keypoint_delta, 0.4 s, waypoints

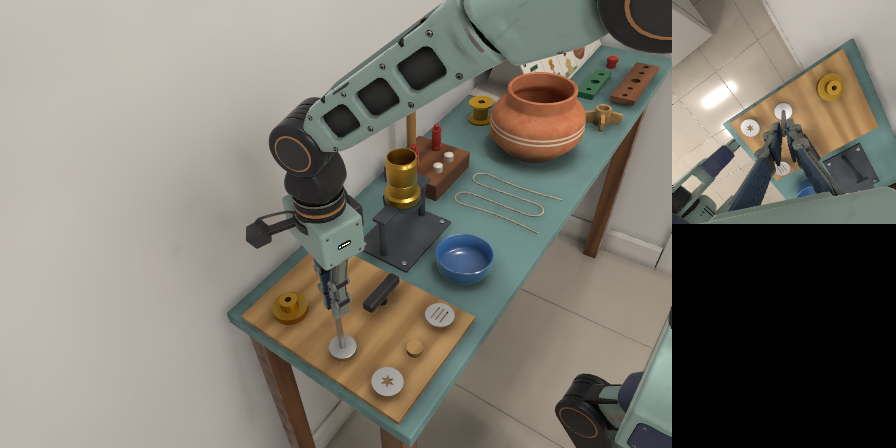R -64 590 482, 0 100 0, -55 -1 84, 9. Base. Camera 724, -7 67 74, 99 11 0

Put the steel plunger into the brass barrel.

R530398570503499513501500484
